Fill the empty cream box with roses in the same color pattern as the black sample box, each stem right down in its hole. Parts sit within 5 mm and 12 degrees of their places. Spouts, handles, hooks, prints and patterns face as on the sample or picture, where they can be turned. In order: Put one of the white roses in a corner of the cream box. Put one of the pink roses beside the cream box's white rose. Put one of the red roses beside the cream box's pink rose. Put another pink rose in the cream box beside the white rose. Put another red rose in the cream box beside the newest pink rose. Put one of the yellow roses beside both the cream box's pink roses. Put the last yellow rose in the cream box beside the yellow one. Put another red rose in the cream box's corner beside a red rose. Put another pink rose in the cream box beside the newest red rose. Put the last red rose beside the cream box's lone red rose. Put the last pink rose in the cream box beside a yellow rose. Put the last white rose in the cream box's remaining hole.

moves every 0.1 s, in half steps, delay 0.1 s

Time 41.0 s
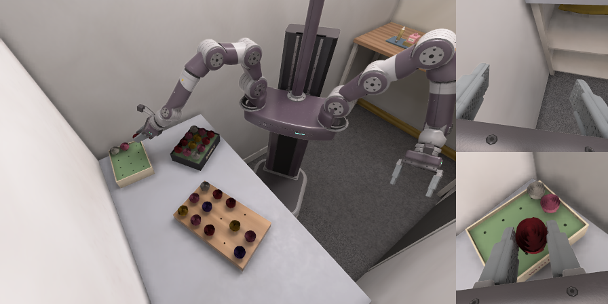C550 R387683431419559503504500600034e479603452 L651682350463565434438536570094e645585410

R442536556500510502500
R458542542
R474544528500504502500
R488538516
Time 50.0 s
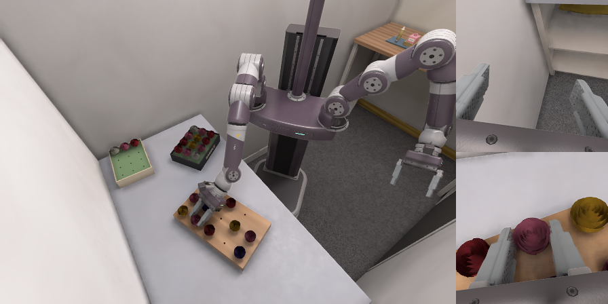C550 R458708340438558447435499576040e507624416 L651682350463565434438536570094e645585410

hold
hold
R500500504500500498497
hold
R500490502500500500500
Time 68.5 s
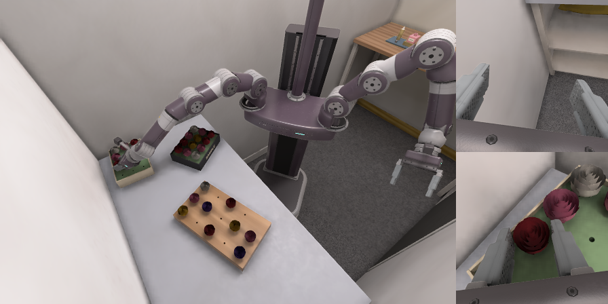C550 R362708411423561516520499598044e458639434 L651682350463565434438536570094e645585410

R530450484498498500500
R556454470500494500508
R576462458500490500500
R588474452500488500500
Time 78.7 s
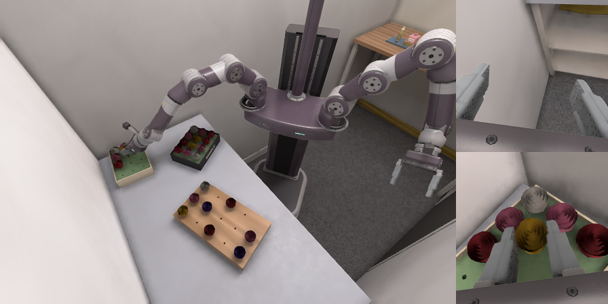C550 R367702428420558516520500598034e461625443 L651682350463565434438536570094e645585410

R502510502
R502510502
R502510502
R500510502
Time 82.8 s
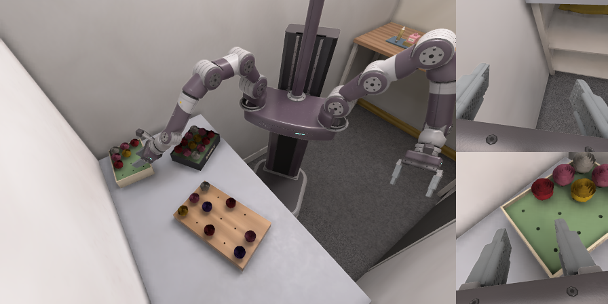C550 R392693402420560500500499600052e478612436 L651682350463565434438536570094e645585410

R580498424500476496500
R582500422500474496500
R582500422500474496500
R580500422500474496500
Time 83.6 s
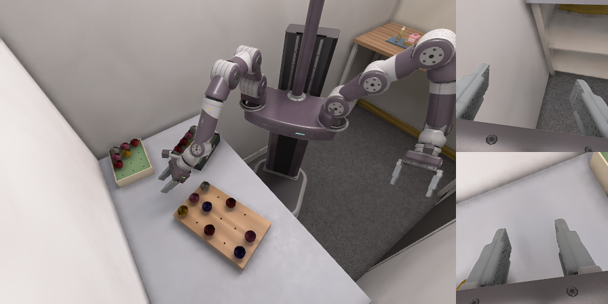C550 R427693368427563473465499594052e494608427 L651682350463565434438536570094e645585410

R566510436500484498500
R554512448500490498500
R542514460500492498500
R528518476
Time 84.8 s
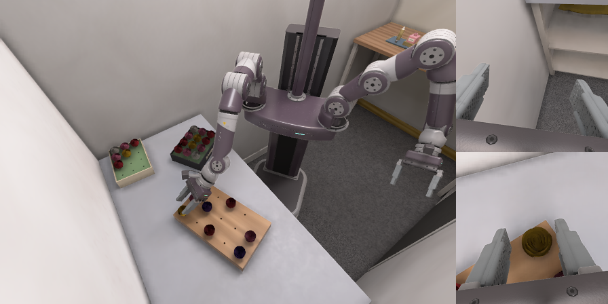C550 R445699350433565464452499588052e502614418 L651682350463565434438536570094e645585410

R498510502
R498522502498500500497
R498530504
R498532504500500500497
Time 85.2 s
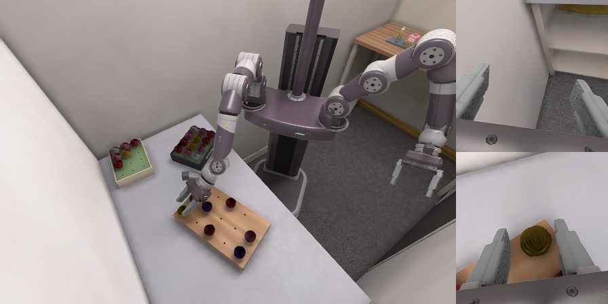C550 R445701350433565464452499588049e501616417 L652682350463565434438536570094e645585410

R498526502
R498518502500500500497
R500508502
R500502504498500498497
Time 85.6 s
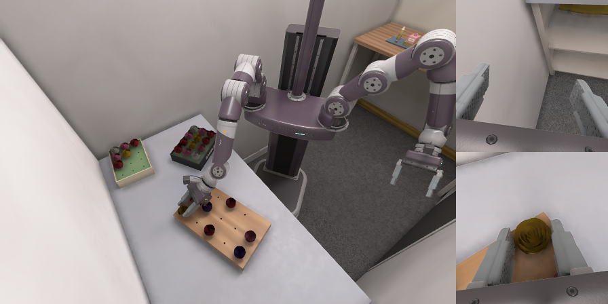C550 R445707350433565464452499588043e501620416 L651682350463565434438536570094e645585410

hold
R498498502500500500497
hold
hold
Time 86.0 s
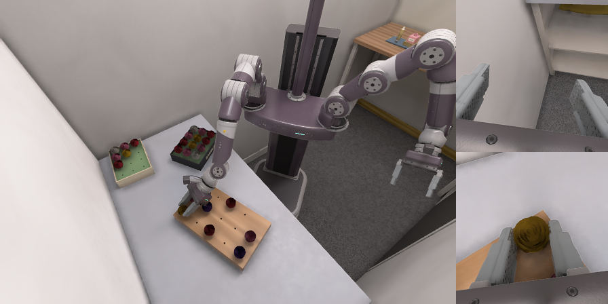C550 R445708350433565464453500588039e501620416 L651682350463565434438536570094e645585410

R500498502500500500497
hold
R500488502
R500472502500500500497
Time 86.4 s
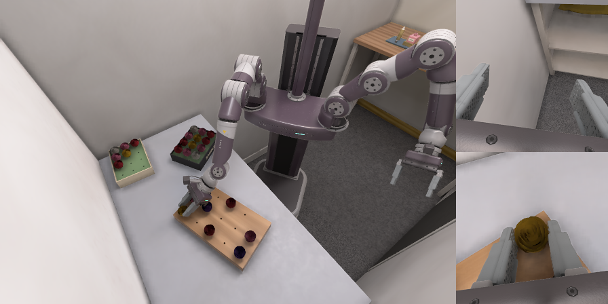C550 R445708350433565464452499588037e501620416 L651682350463565434438536570094e645585410

R496448504
R494428508
R478420522500504500500
R454428544500508500497
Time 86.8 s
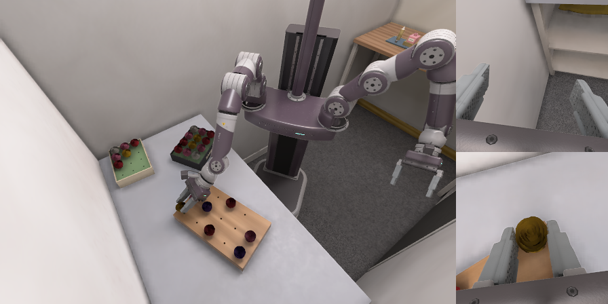C550 R444698350433565464452499588035e501613419 L651682349463565434438536570094e645585410

R432446562500514500500
R420466572500518500500
R416478576500522500500
R416484578500526500500
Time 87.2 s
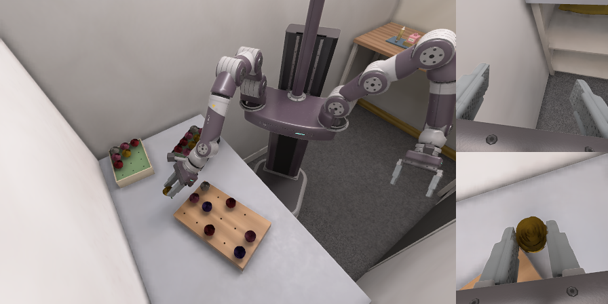C550 R432686362430565470460500592034e497604426 L651682350463565434438536570094e645585410

R416490580500528500500
R416494580500528500500
R414496580500528500500
R416498578500530500500
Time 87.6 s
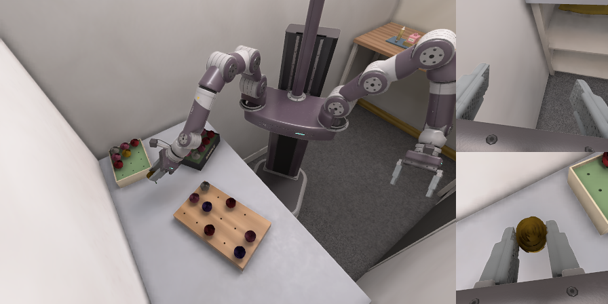C550 R414684379426565484479500598034e489603431 L651682350463565434438536570094e645585410

R416502578500530502500
R416504578500528502500
R416506578500526502500
R418510578500524500500
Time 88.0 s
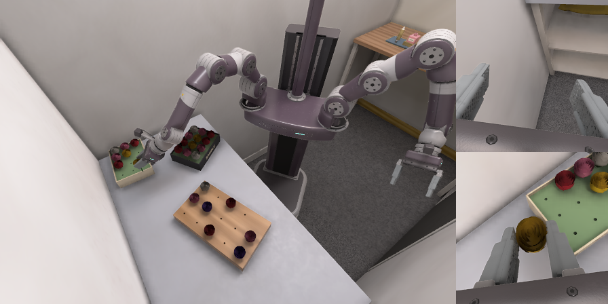C550 R396684395424565500500500600034e480606434 L651682350463565434438536570094e645585410

R422516574500520500500
R430524566500518502500
R444530554502512502500
R460538538502508502500
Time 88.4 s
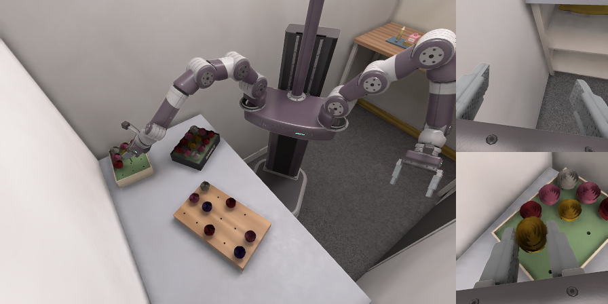C550 R379688411425565512516500599034e470612437 L651682350463565434438536570094e645585410

R476538524
R490534510
R498522504498500500500
hold
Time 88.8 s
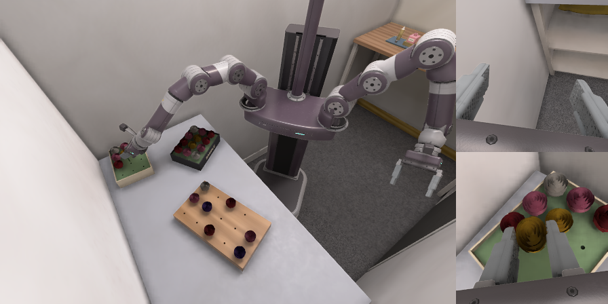C550 R373696417426565515520499598034e464619438 L651682350463565434438536570094e645585410

R502500502500500500500
hold
hold
R500502502
R500506502
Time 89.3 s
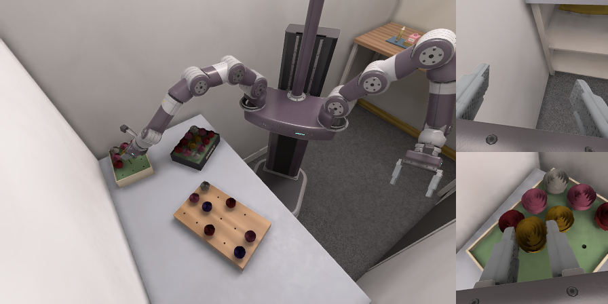C550 R373697417426565515520500598034e464620438 L651682350463565434438536570094e645585410

R500508502
R502508500
R502510500
R500510502
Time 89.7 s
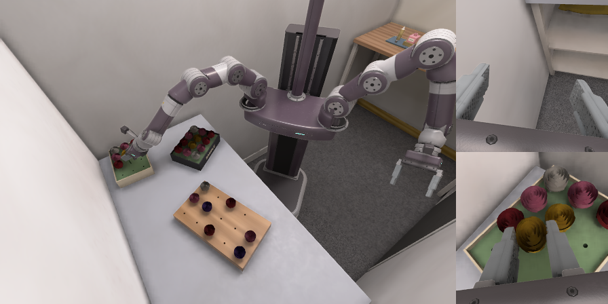C550 R373699417426565515520500598034e464621437 L651682350463565434438536570094e645585410

R500508502
R500508502
R502510502
R502510502
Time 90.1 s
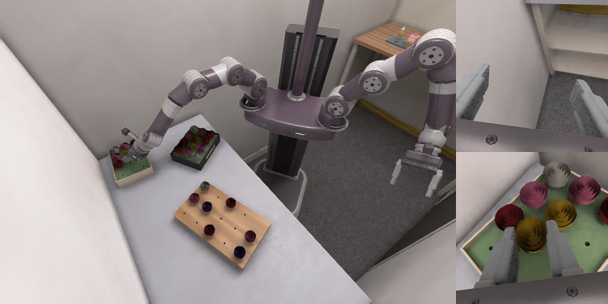C550 R373702417426565515520499598034e463623437 L651682350463565434438536570094e645585410

R500510502
R500510502
R500508502
R502508502
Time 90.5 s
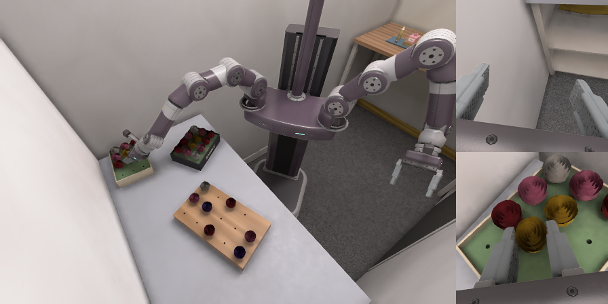C550 R373704417426565515520500598034e463625437 L651682350463565434438536570094e645585410

R502510502
R500510502
R500510502
R500510502
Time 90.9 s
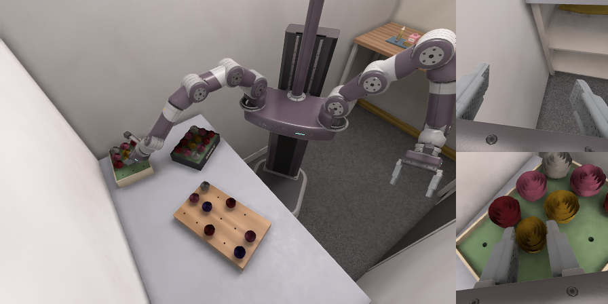C550 R373707417426565515520500598034e462627437 L651682350463565434438536570094e645585410

R502506502
R502498502
hold
hold
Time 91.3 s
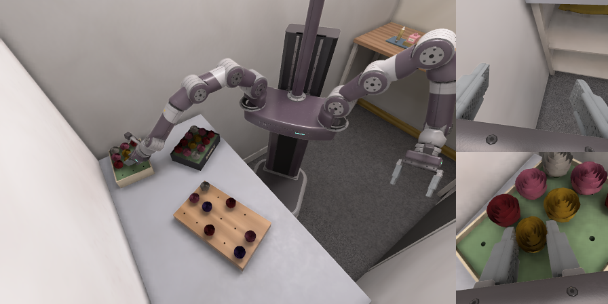C550 R373708417425565515520500598034e462628436 L651682350463565434438536570094e645585410

hold
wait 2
R500498502500500500510
hold
hold
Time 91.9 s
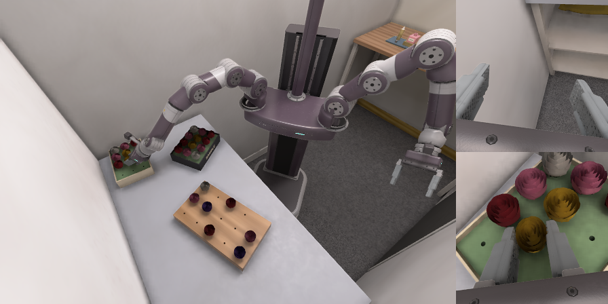C550 R373708417426565515520500598038e462627437 L651682350463565434438536570094e645585410

hold
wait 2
R502476502
R508456498
R532448486500496500500
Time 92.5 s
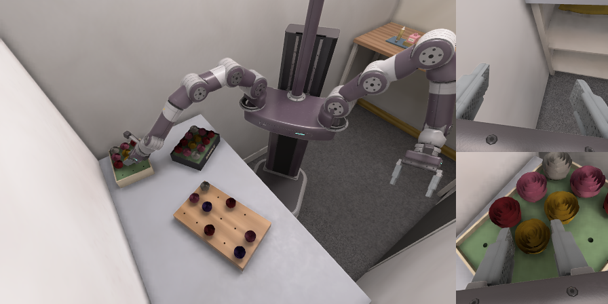C550 R373704416425565515520500598044e463626437 L651682350463565434438536570094e645585410

R558452474500492500508
R580462464500488502500
R592474458500484502500
R596484454500480500500
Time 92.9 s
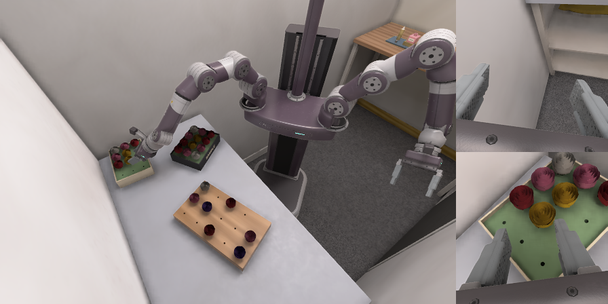C550 R386696410424564510512500599052e471615436 L651682350463565434438536570094e645585410

R596488452500478500500
R598492452500478500500
R600494452500476502500
R600496454500474502500
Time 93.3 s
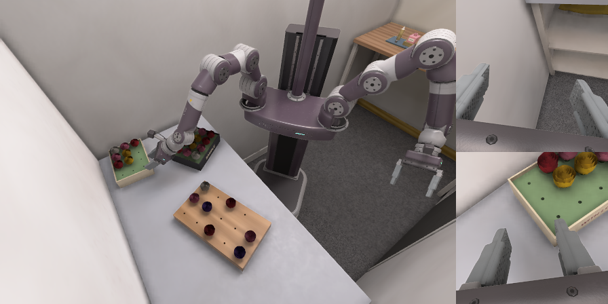C550 R407693399422563497496499600052e484607436 L651682350463565434438536570094e645585410

R600498454500472500500
R600498452500470500500
R600500452498470502500
R600500452498470502500
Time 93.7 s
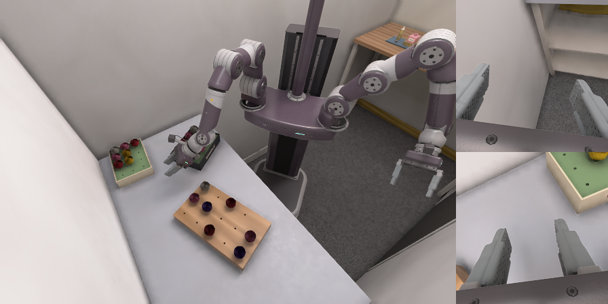C550 R429692389423561481475499597052e496604436 L651682350463565434438536570094e645585410

R600500452500470500500
R600502450500470500500
R600502450498472500500
R600504450498472500500
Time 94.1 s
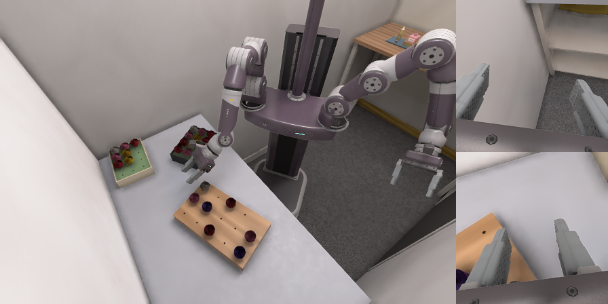C550 R450692378428560465455499589052e506602437 L651682350463565434438536570094e645585410

R600504450498472502500
R600506452498474502500
R600506452498478500500
R592508454498480500500
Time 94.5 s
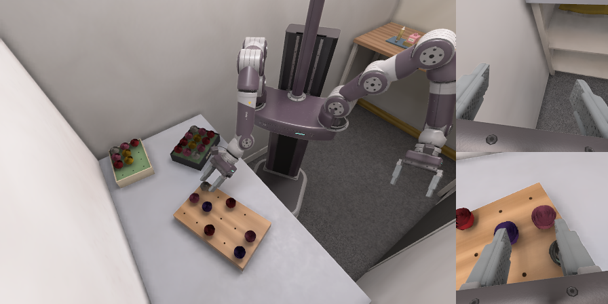C550 R471693367435558451439499580052e515603435 L652682350463565434438536570094e645585410

R584510458498482500500
R570514466500488498500
R554514474500492498500
R536516484498494500500
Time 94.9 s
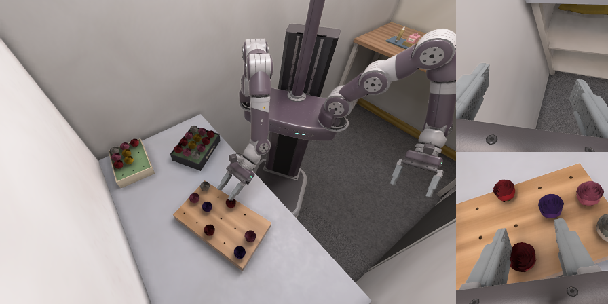C550 R488696359440558445432499573052e522605431 L652682350463565434438536570094e645585410

R522518492498494500500
hold
R502502500
hold
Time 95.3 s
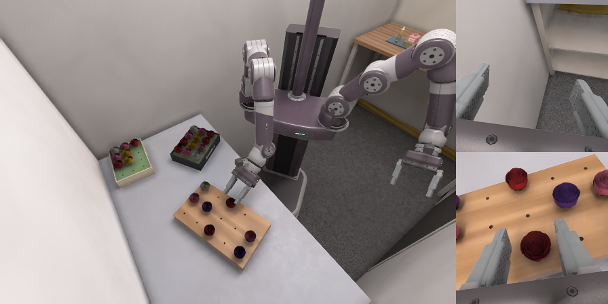C550 R492699357442558443430499571052e525608429 L651682350463565434438536570094e645585410

hold
hold
hold
R498500502
R496500502
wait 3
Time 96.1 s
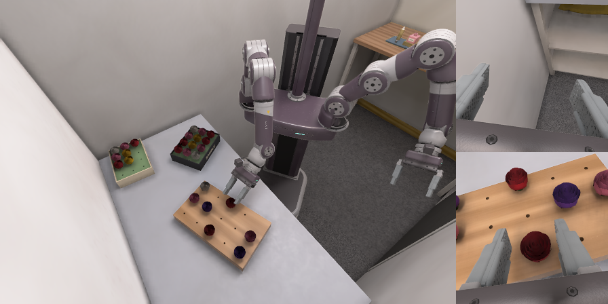C550 R492699357442558443430499571052e524608429 L651682350463565434438536570094e645585410

R500510502
R500524502500502500497
R498532502
R498532502500500500497
R500526502
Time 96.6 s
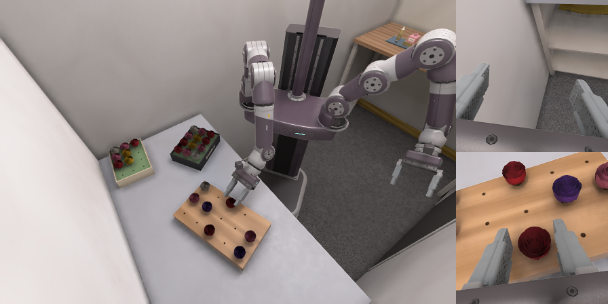C550 R492704357441558443430499572049e525612427 L652682350463565434438536570094e645585410

R500518502500500500497
hold
R498502504500500498497
hold
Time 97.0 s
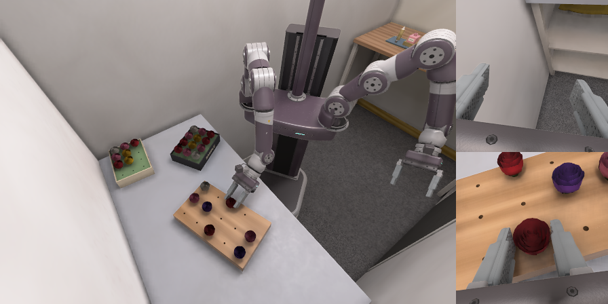C550 R492708357441558443430499572043e525615425 L651682350463565434438536570094e645585410

R500498502500500500497
hold
hold
R498480502
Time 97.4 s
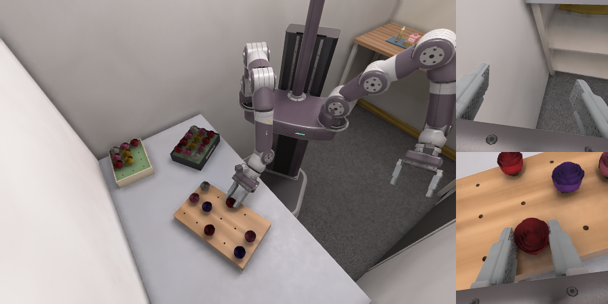C550 R492708357441558444430499572038e525615425 L651682350463565434438536570094e645585410

R498460502500500500497
R494438504
R484424506
R456428516500506500500
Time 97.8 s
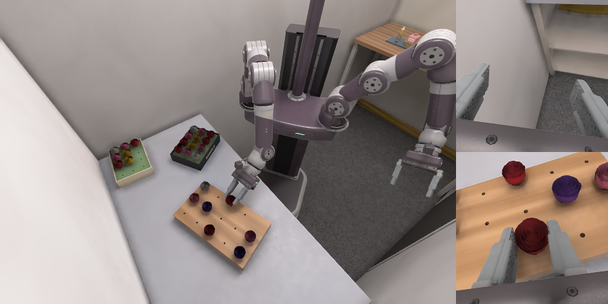C550 R492700357441558443430499572036e524609428 L651682349463565434438536570094e645585410

R424440526500512500497
R406458532500516500500
R398472536500518500500
R394480538500522500500
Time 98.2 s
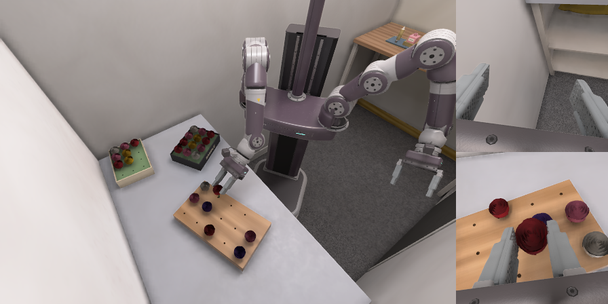C550 R478688361438558448435499576035e518600435 L651682350463565434438536570094e645585410

R394486538500524502500
R394490538500526502497
R392492538500528500500
R392494538500530500500
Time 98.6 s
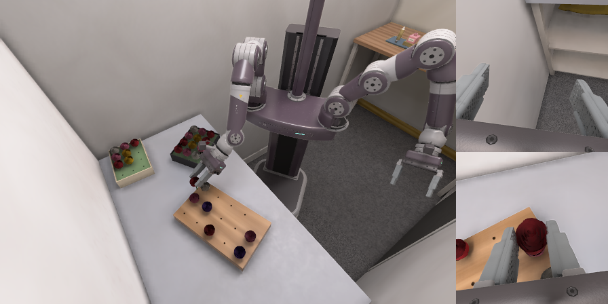C550 R456684369430558459449499586034e510599437 L652682350463565434438536570094e645585410

R392498538500530502500
R392498538500530502500
R392498538498530502500
R394500538498530500500
